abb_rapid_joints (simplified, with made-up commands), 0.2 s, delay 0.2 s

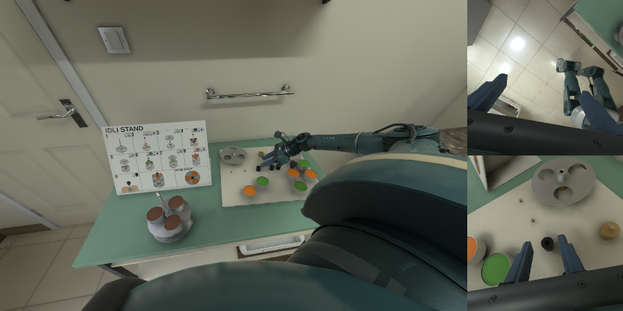R joints 38 79 -69 75 -35 38 -86, 469 -480 76, 54 46 -70, 65 -76 0, 38. L joints 22 135 0 107 138 -99 12, 277 401 502, 0 0 -100, 0 -100 0, 110. Torso joints 421. Base. Head -34 41. Camera 98 -47 597, 62 -42 -66, -56 -83 0
T_ROB_R: MoveAbsJ [37.8,78.9,-68.8,74.8,-34.6,37.8,-86.2], v10, fine, tool0;
T_ROB_R: g_MoveTo 38.4;
T_ROB_L: MoveAbsJ [21.9,134.6,0.0,107.1,137.9,-99.5,12.2], v10, fine, tool0;
T_ROB_L: g_MoveTo 110.0;
Set_torso [421.2];
Set_base [0.0,0.0,0.0];
Set_head [-34.4,41.3];

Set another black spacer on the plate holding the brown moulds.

T_ROB_R: MoveAbsJ [39.2,72.0,-71.7,67.0,-32.8,39.2,-91.8], v200, fine, tool0;
T_ROB_L: MoveAbsJ [22.1,134.6,-0.1,107.1,137.9,-99.5,12.2], v10, fine, tool0;
Set_head [-34.3,41.3];
